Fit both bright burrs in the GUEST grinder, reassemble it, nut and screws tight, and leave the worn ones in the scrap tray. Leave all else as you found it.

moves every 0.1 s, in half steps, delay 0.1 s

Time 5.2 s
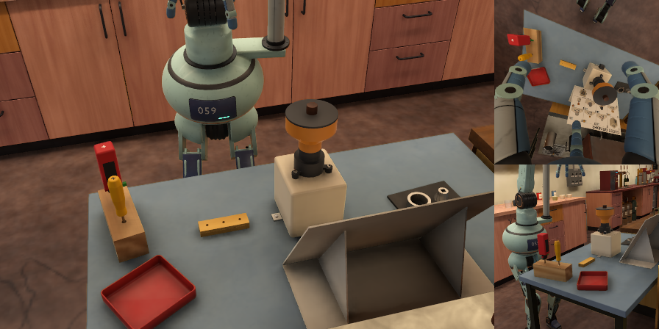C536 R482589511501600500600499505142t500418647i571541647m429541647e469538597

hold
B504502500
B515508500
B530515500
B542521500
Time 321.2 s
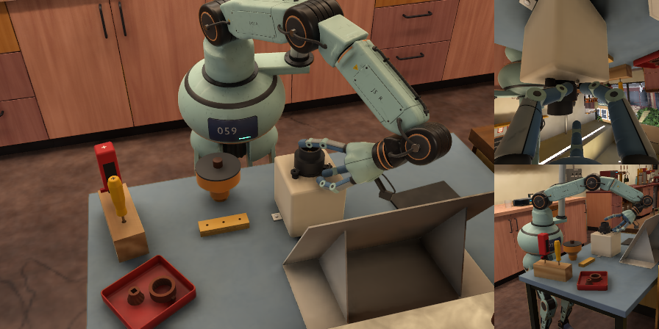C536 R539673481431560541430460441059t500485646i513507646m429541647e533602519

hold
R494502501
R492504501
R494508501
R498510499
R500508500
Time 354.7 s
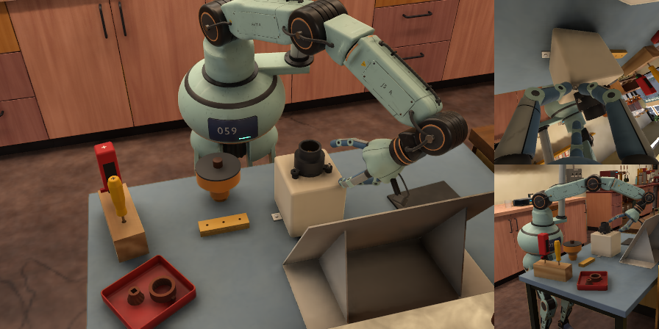C536 R553675480442572538420440492058t500483646i510506647m429541647e536604521

hold
Ri498499500
Ri498498500
hold
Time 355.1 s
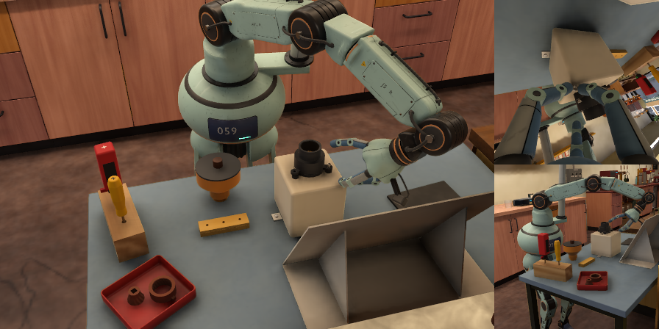C536 R553675480442572538420440492056t500484647i509505647m429541647e536604521

Rt500501500i498498500
Rt500502500i497497499
Ri496497498
Ri496496498
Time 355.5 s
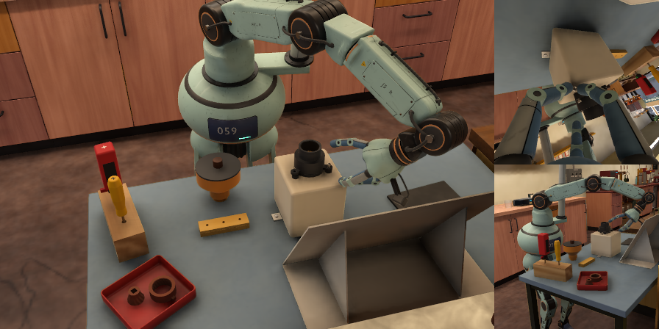C536 R553675480442572538420440492055t500484647i507505648m429541647e536604521

Ri497497498
hold
hold
R500498500
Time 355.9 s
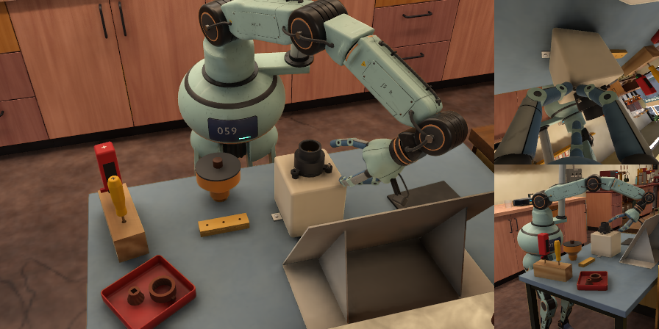C536 R553675480442572538420440492054t500484647i506504647m429541647e536604521

R500496500
R500494500
R500492500
R498492499502496497500
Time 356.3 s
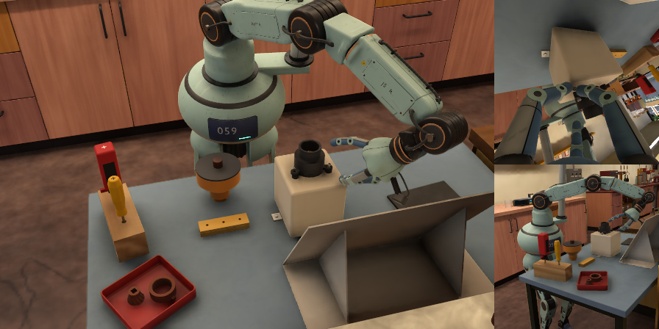C536 R553674480442572538420440492054t500484647i506504647m429541647e536603521

R496492499507494493500
R493492500510494490500
R488494499511492488500
R486498499513490489500
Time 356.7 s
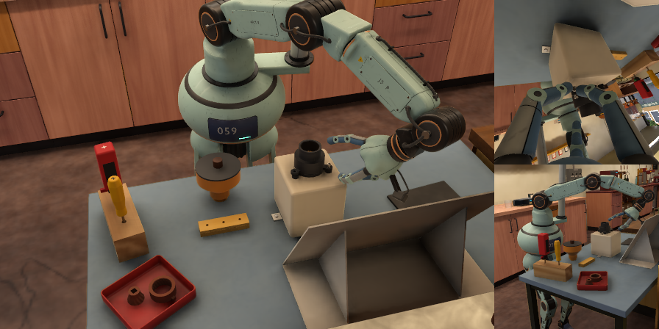C536 R551673480445573540417447484054t500484647i506504647m429541647e534600520

R484498501514492488500
R486498499512492487500t500499500i502501501
R486498499511492488500i502502501
R493500500
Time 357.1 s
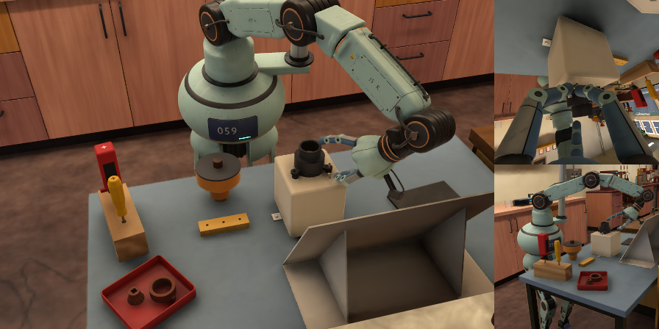C536 R548672480449574544414456474053t500485647i506503646m429541647e531598519

R498500499501498498500
hold
hold
hold
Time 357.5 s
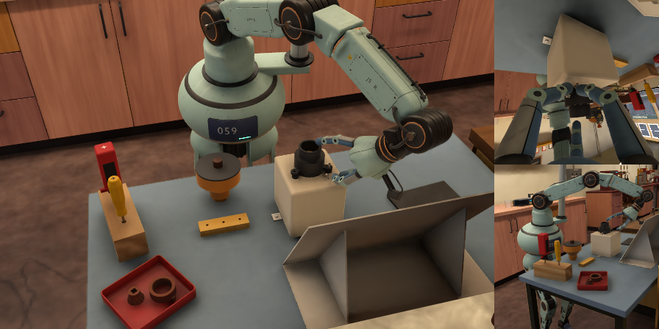C536 R548673480449574544414457473054t500485647i507504647m429541647e531597519

hold
R500494500501494496500
R500488497501486491500
R498482496502478487500
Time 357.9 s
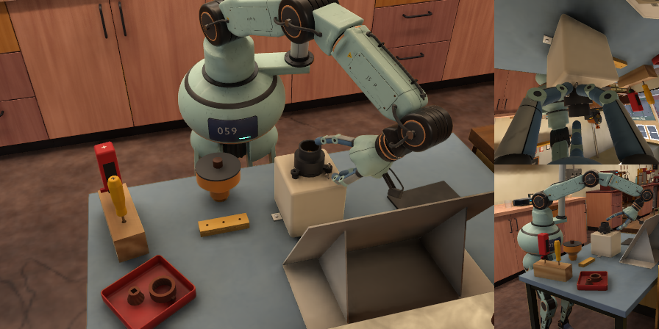C536 R548671480450576542414460468054t500485647i507504647m429541647e531595520

R498482496504472484500
R497484498504468484500
R497490500502468484500
R499494502500468483500
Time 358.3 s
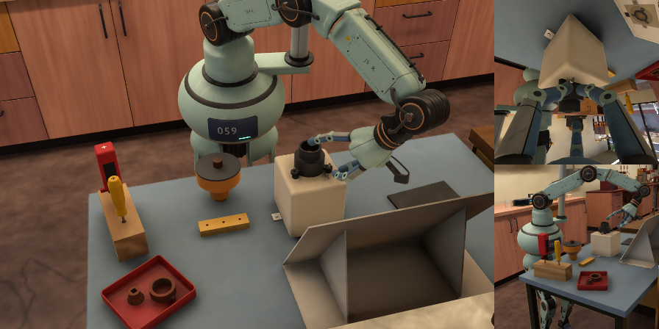C536 R547668479451581533419471448054t500485647i507504647m429541647e529586523

R497494500500468483500
R496496499502468484500
R494496501502468484500
R496496502500468483500
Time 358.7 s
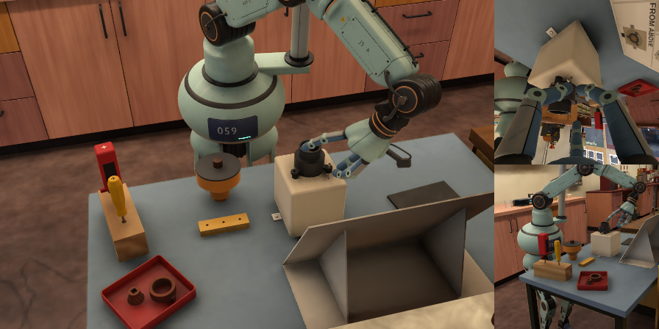C536 R546668479454586522432482429054t500485647i507504647m429541647e526577528

R497496500500468483500
R496498499503468482500
R496498499504470484500
R494498501504470484500
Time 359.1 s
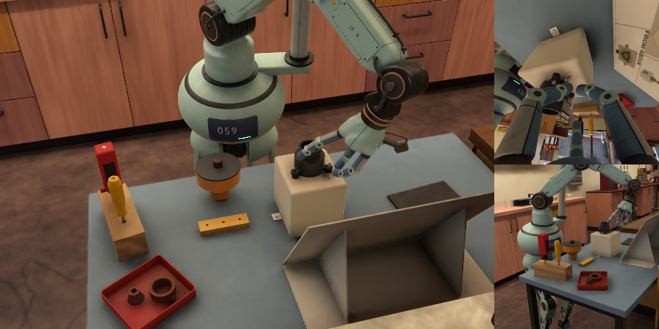C536 R546667479462592513449491415054t500485647i507504647m429541647e522570532

R494498501504468484500
R496498499507468483500
R496498499507470483500
R496500499506470485500
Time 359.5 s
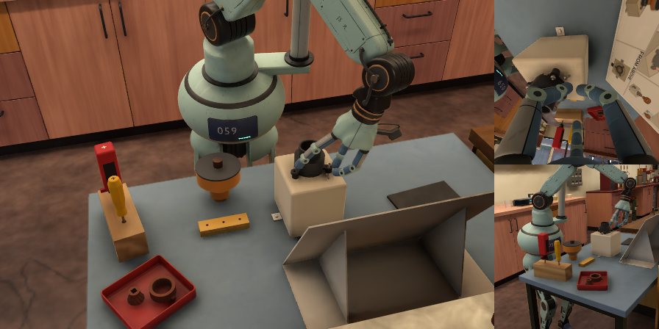C536 R545667478471595509470500405054t500485647i507504647m429541647e518565534

R496500499506468485500
R496500499508468486500
R496498499508468486500
R497500498508468486500
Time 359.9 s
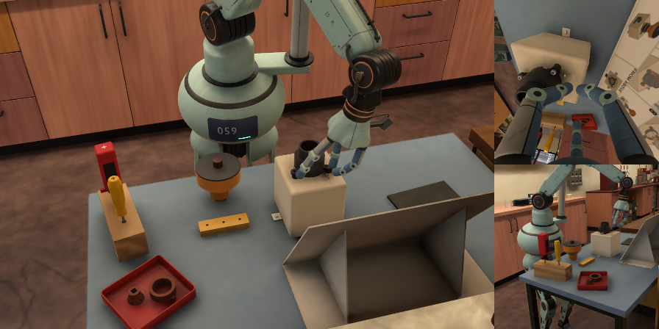C536 R544667478480598509495508400054t500485647i507504647m429541647e514562535

R497500498509468487500
R498500499509468487500
R497500500509468487500
R496502502511468488500
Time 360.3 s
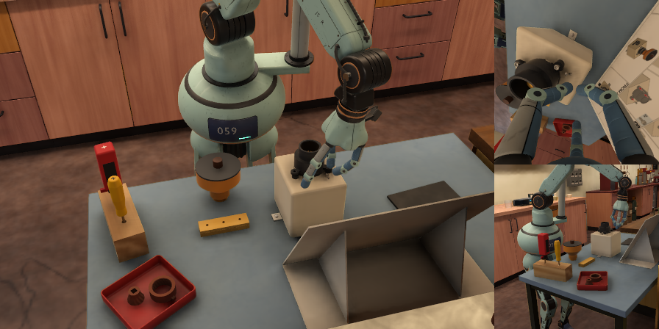C536 R544667478487599511520514403054t500485647i507504647m429541647e512561535

R497502500511466488500
R497502500513468489500
R497502500513468489500
R499502502511468491500
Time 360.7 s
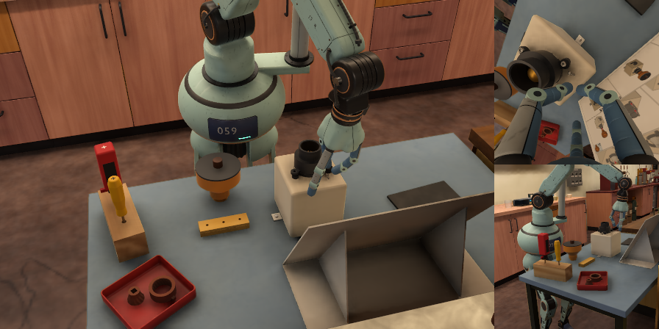C536 R544667478492598518545520413054t500485647i507504647m429541647e511562533

R499502504513468492500
R498502503512466494500
R498504503512466494500
R499504504512468494500
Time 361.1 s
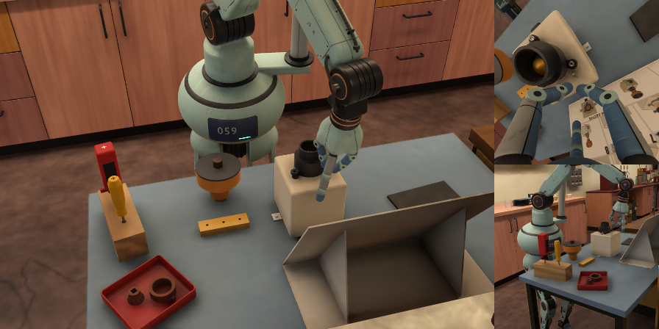C536 R543668479492597525567524429054t500485647i507504647m429541647e511565531

R500502503511466495500
R499502504510466497500
R501504506510466497500
R501504506510466497500
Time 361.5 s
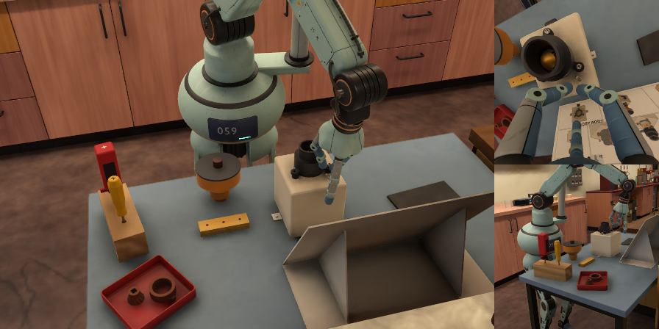C536 R543668480488595529583526451054t500485647i507504647m429541647e513567529

R500504507509464494500
R500506507509464491500
R500508507509466491500
R500508507509468491500
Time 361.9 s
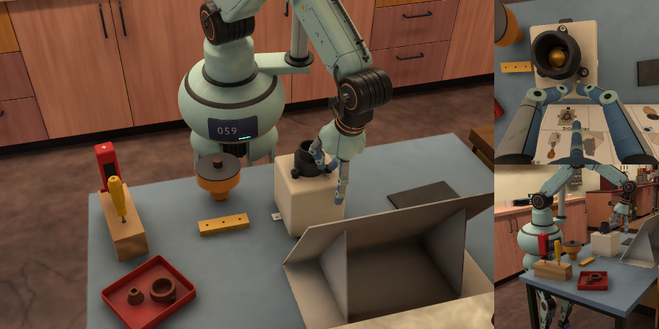C536 R543670482484593532594524476054t500485647i507504647m429541647e514569528

R500506507507468490500
R498504506506474492500
R499504504504482495500
R500504503502490497500
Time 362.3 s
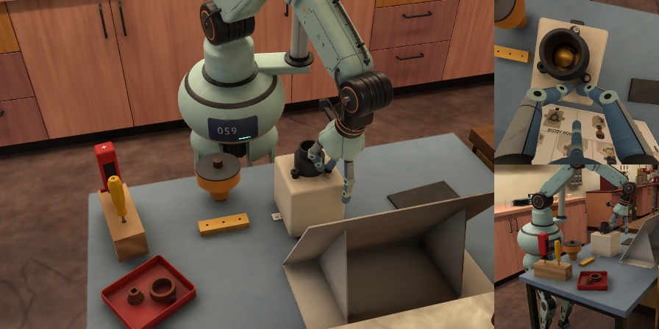C536 R543671483483593533598519497054t500485647i507504647m429541647e514569528

hold
hold
Rt500503500i502501500
hold
Rt500503500
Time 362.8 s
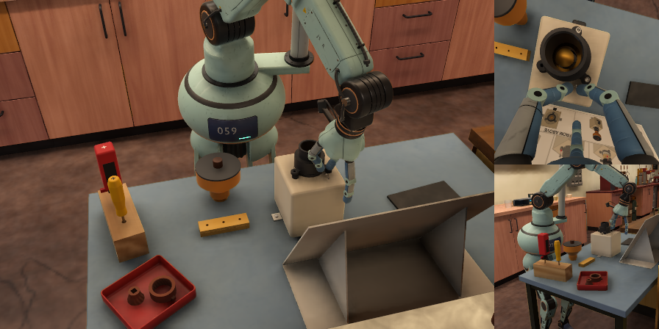C536 R543671484483593533598518498054t500486647i508505647m429541647e514569528

Rt500504500
hold
hold
hold
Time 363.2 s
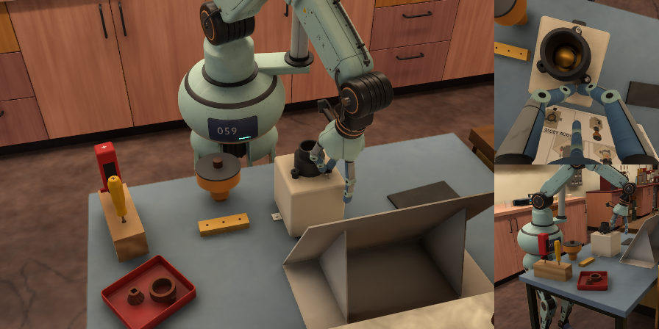C536 R543671484483593533598518498052t500490647i509505647m429541647e514569528

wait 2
R500502500
R500506500
R499510502
R499512502
R500512500
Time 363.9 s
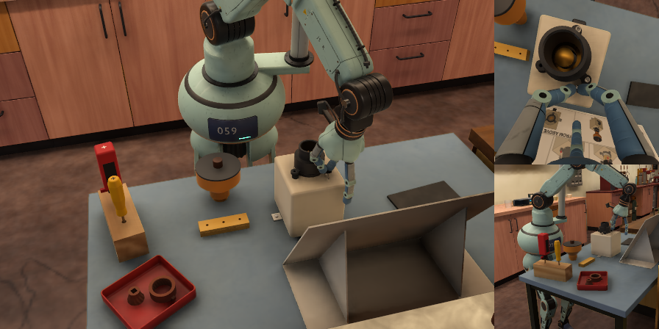C536 R543673484483593533598518498052t500490647i509505647m429541647e515570527

R500510500
R500506500
R500504500
R500504500
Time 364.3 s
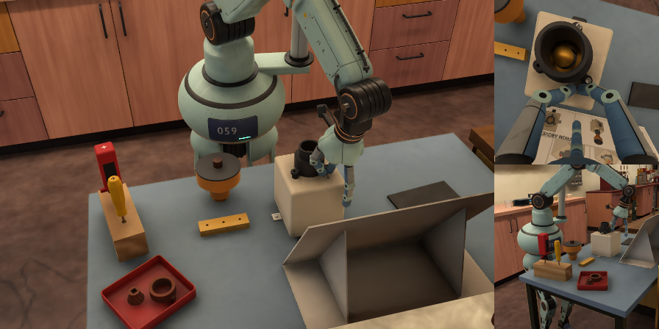C536 R543674484483593533598518498051t500490647i508505646m429541647e515571527

R500504500
Ri501500501
Ri502501501
hold
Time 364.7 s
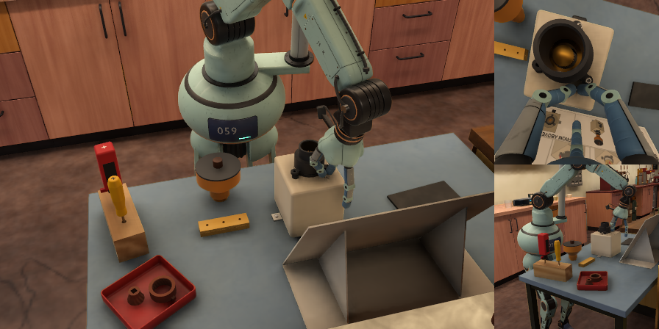C536 R543675484483593533598518498051t500490647i508505647m429541647e515571527

Ri503501501
hold
hold
Ri501500500
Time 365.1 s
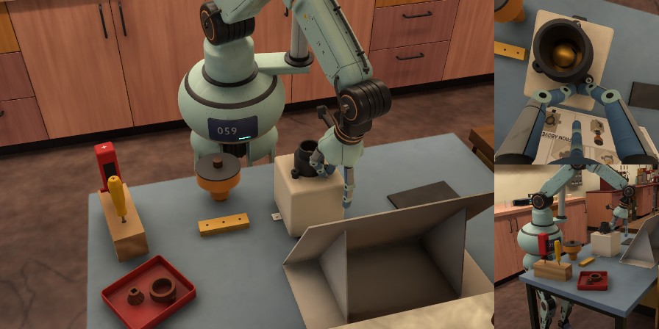C536 R543675484483593533598518498052t500490647i510505647m429541647e515571527

Ri500500499
Ri499499499
hold
hold
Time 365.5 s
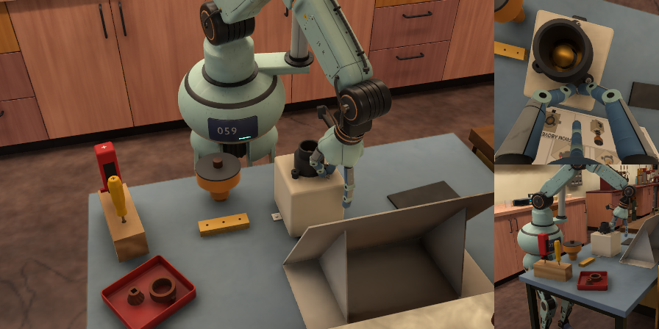C536 R543675484483593533598518498052t500490647i509505646m429541647e515571527

R498502499
hold
R498502499
Ri499501501
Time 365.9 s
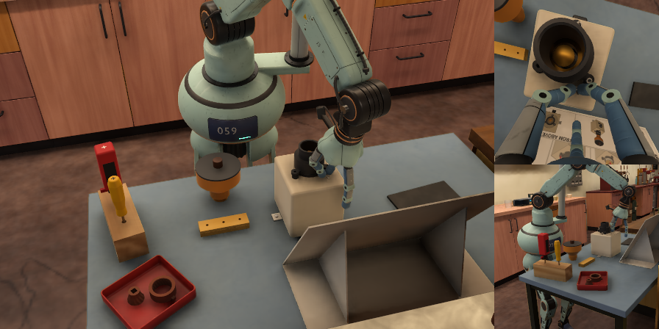C536 R542675483483593533598518498052t500490647i509504646m429541647e515571527

Ri498501501
Ri497501500
hold
Ri498499499
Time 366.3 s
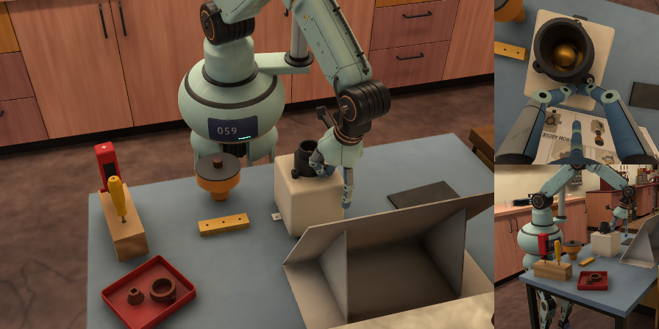C536 R542675483483593533598518498051t500490647i508506647m429541647e515571527

hold
R497502498i500498499
R494502495i501498499
R491500496i502499500
R487500493t500500499i503500501
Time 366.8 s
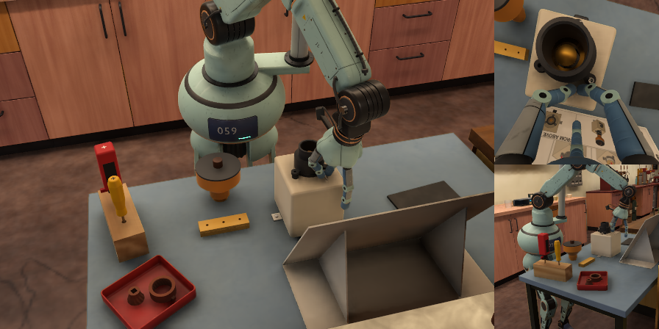C536 R541675483483593533598518498051t500490647i508504646m429541647e514571526

R484500491i503501501
R483500490i502502501
R483500490i500503501
R483500490i497503501
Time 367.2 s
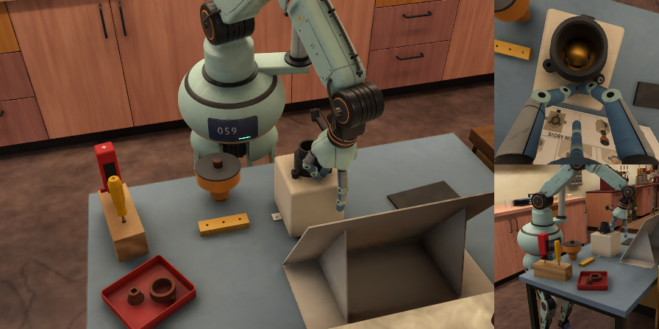C536 R538675481484593533598518498053t500490646i511505647m429541647e513571525

R486500492i496502500
R487502493i495500499
R491502496i497498499
Ri500497499
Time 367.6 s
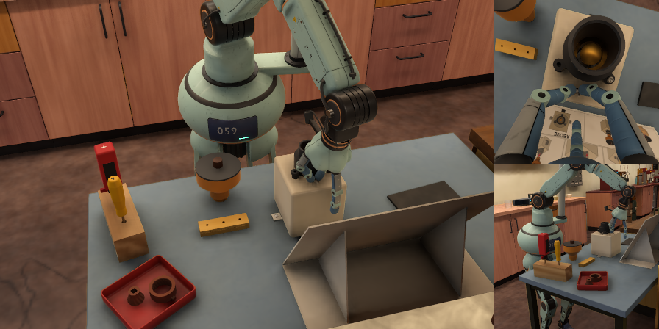C536 R535675479484593533598518498052t500490646i507507647m429541647e511571525

Rt500500501i503497500
Rt500501501i504498500
Rt500502500i504498500
Rt500502500i501499500
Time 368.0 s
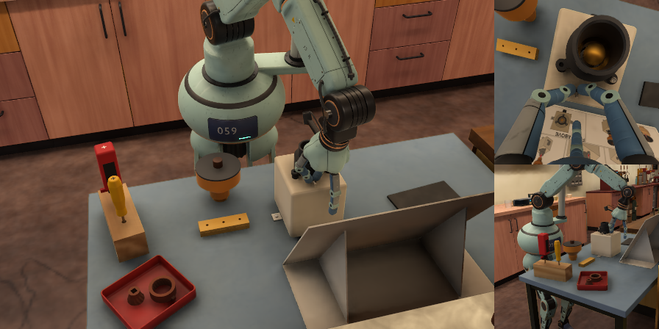C536 R535675479483593533598518498052t500490647i510505647m429541647e511571525

R500500500i499500500
Rt500499500i497501500
Ri496502499
R501498498t500498499i494502498
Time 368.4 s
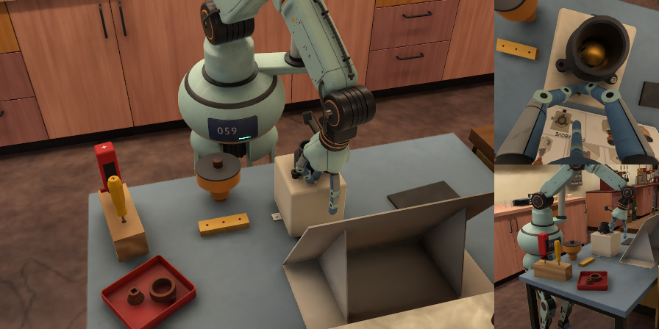C536 R535675479483593533598518498052t500491647i510505647m429541647e511571525

R502498497
R502500497i499499500
R501500496t500500501i502499501
Rt500501501i503499501
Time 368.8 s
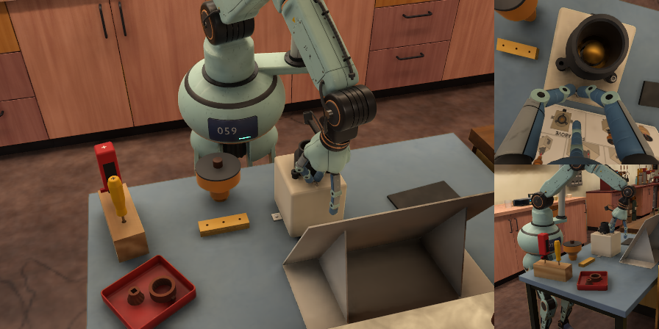C536 R535675479483593533598518498051t500489646i506506646m429541647e512572525

hold
hold
hold
hold
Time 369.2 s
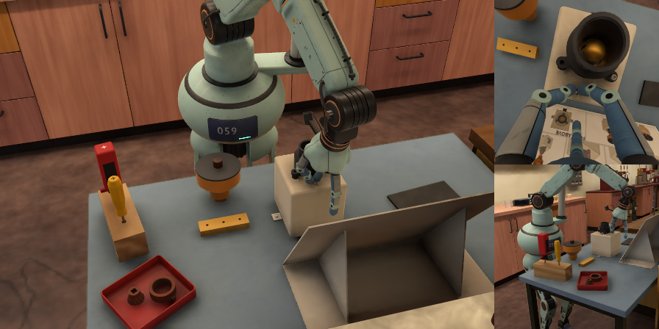C536 R535675478483593533598518498052t500490647i508505647m429541647e511572524

R500500500500496500500t500500499
R503498500500490500500
R503498500500484500500
R503498500499480502500
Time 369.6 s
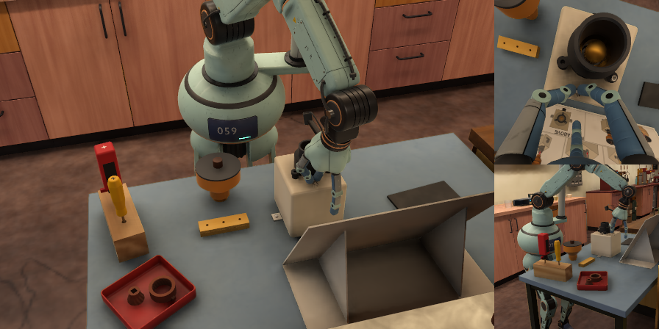C536 R535675478482593532598518503052t500490646i508505647m429541647e512572525

R503498500500476500500
R503500500502476501500
R503502500500482500500
R503502500500488500500
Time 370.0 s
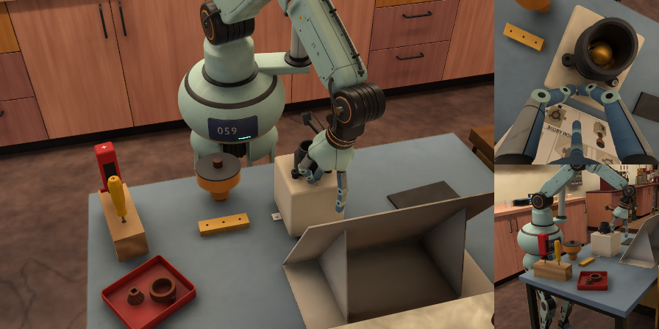C536 R536675478476593529596519520052t500490646i508505647m429541647e514572526

R500502500500494500500
hold
R500502500
hold
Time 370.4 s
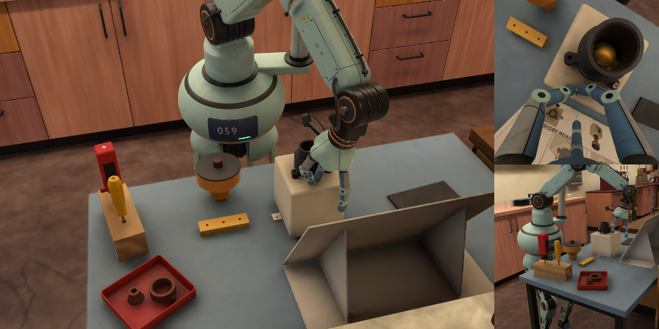C536 R536675478475593528595519524052t500490646i508505647m429541647e514572526

hold
hold
hold
hold
R498502499500510500500
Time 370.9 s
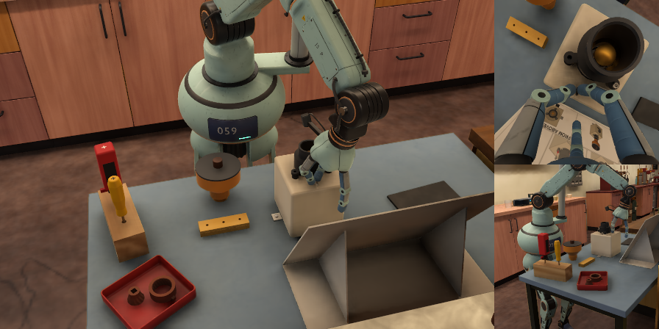C536 R536675478475593528595519523052t500490646i508505647m429541647e514572526

R498502499500522500500
R497500498500532500500t500500501
R497500498500536500500t500501501i501499500
R497500498500536500500
